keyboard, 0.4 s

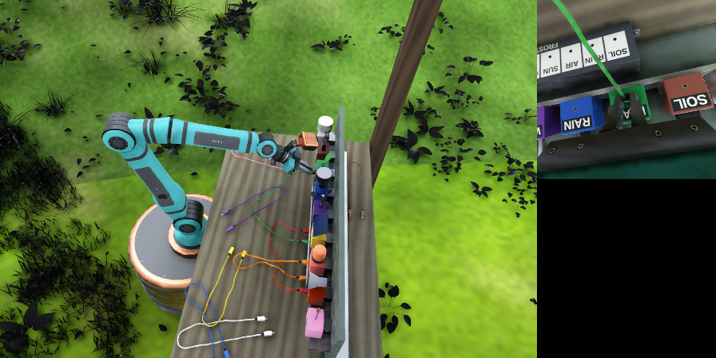R 189 1199 1034, 82 57 -10, 12 0 99, 13. Base. Camera 2198, 1 77 64, 100 -2 0

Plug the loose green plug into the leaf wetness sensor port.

> a2 r1 z15
